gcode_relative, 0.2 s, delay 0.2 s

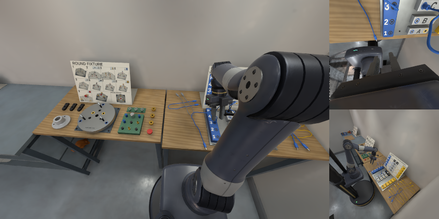R 356 -85 200, -46 -14 -88, 27 -96 1, 30. Base. Camera 17 158 662, 63 4 -78, 6 -100 0

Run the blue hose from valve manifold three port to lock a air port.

G91 G1 X-5.6 Y6.8 Z-30.3 A-1.0 B4.3 C-1.7 S29.8
